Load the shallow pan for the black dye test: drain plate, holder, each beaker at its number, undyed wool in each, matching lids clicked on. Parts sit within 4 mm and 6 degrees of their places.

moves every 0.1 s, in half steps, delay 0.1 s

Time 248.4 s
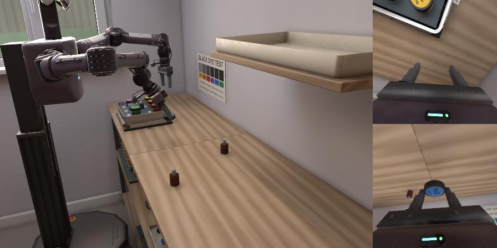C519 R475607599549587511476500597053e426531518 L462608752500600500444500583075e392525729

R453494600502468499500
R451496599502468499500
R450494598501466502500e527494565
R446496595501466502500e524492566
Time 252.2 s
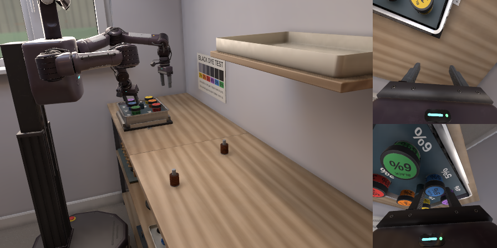C519 R416617692510587549402500519053e434537590 L462608751500600500444500583075e392525729

R498524496500498500500
R498526496
R498522496
R498504496496500502500
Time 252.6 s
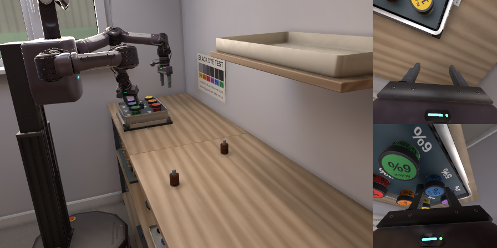C519 R416618692510586551402500519053e434538590 L461608751500600500444500583075e392525729

R498486496e498486505
R498482495
R496484495
hold
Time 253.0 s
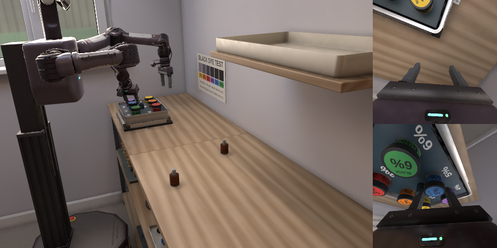C519 R416616692509587549402500519053e434536590 L462609752500600500444500583075e392525729

R498496496
hold
hold
R497508499
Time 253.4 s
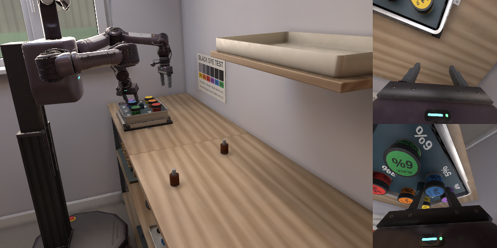C519 R416615692509586549402500519053e434536590 L462608751500600500444500583075e391525729

R497516499
R499512498
hold
hold
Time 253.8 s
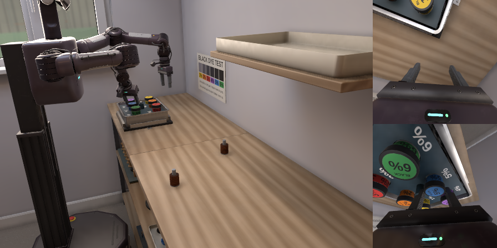C519 R416618692509586549402500519053e434537590 L462608751500600500444500583075e391525729

R499502498500500500523
hold
L497498497
hold
hold
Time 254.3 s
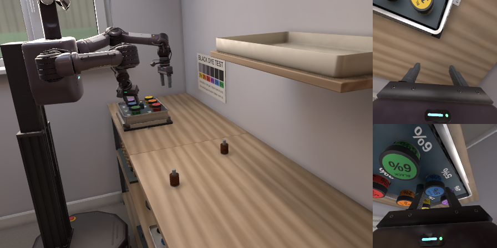C519 R416618692509586550402500519055e434537590 L462608751500600500444500583075e392525729

hold
hold
R498496496
R498494496
R499478498
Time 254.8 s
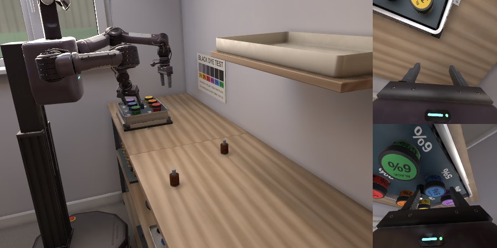C519 R416618692509586550402500519076e434538590 L462608751500600500444500583075e391525729

R502462495
R516458477496500500500
R532464455490500502500
R551474433488500503500e513470452
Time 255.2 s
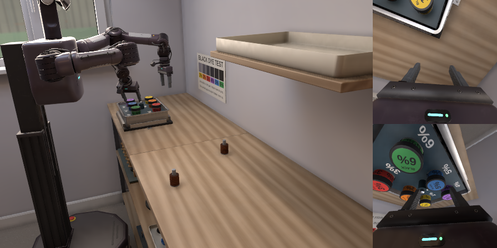C519 R418611691509587548402500519076e435534588 L462608751500600500444500583075e391525729

R562482419487500501500
R568488412486500502500
R568492412484500503500
R568496414486500502500
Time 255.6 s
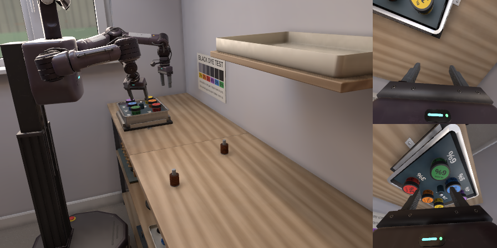C519 R431607674507592539402500519076e438529575 L462608751500600500444500583075e391525729

R568498412486500502500e503484448
R568498412486500502500e499480454
R568498412486500502500
R568500412486500504500
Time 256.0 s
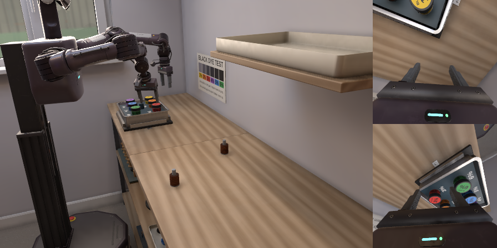C519 R447607655506596529402500519076e439525562 L462608751500600500444500583075e391525729

R569502411486500504500
R568502412484500503500
R568502412484500503500e495486485
R568502412486500502500e495484489
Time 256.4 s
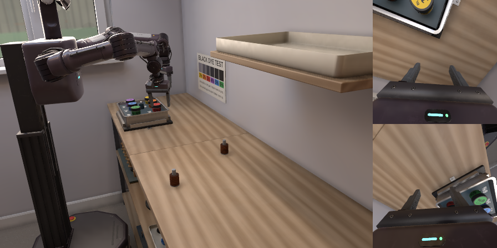C519 R461607638503598520402499519076e438523554 L462608751500600500444500583075e391525729

R566502413486500502500
R566502413486500502500
R564504414486500502500
R554504429487500501500e498486521
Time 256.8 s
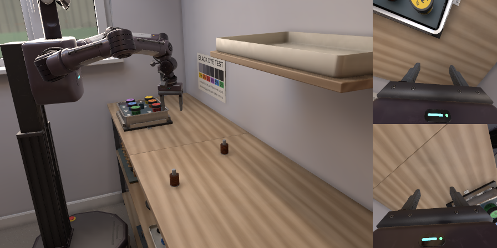C519 R479608616500600508402499518076e437521551 L462608751500600500444500583075e391525729

R540502447491500500500e498482525
R520498471
R504498489
hold
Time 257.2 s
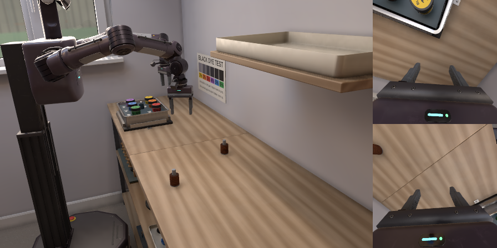C519 R488608605499600501402499518076e437518553 L462608751500600500444500583075e391525729

hold
hold
hold
R496500500
hold
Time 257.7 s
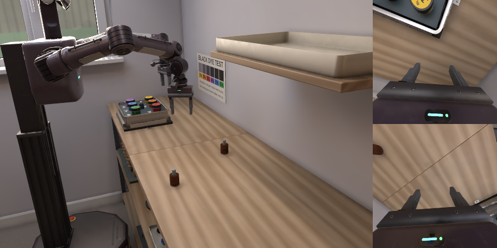C519 R488608605500600501402500519076e437518553 L462608751500600500444500583075e391525729

hold
R497500497
hold
hold
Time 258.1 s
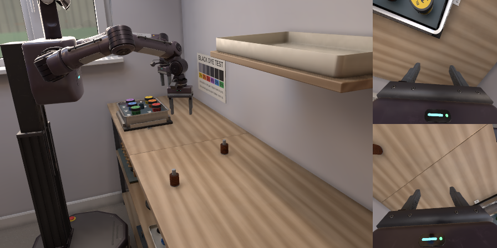C519 R488609605500600501402500518076e437518553 L462608751500600500444500583075e391525729

hold
hold
hold
hold
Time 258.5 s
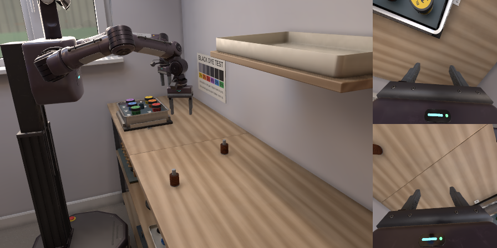C519 R488609605500600501402500518076e437518553 L462608751500600500444500583075e391525729

done
